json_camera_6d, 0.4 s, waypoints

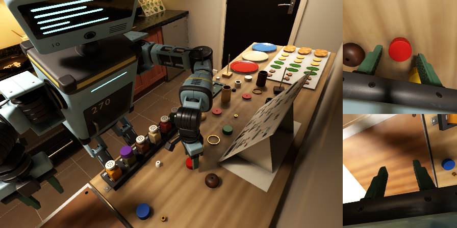R -327 218 486, 11 76 64, 74 -49 46, 48. L 78 174 715, 11 77 63, -33 -57 75, 64. Base. Camera 1479, -10 -76 -64
{"right": {"position": [-0.327, 0.218, 0.486], "rotation": [-0.667, -0.419, 0.616, 0.736, -0.495, 0.462], "gripper": 0.048}, "left": {"position": [0.078, 0.174, 0.715], "rotation": [-0.936, 0.291, -0.196, -0.334, -0.569, 0.751], "gripper": 0.064}, "base": [0.000, 0.000, 0.000]}

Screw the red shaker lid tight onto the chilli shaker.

{"right": {"position": [-0.327, 0.217, 0.486], "rotation": [-0.667, -0.419, 0.616, 0.736, -0.495, 0.461], "gripper": 0.048}, "left": {"position": [0.081, 0.191, 0.730], "rotation": [-0.936, 0.292, -0.195, -0.334, -0.570, 0.751], "gripper": 0.064}, "base": [0.000, 0.000, 0.000]}
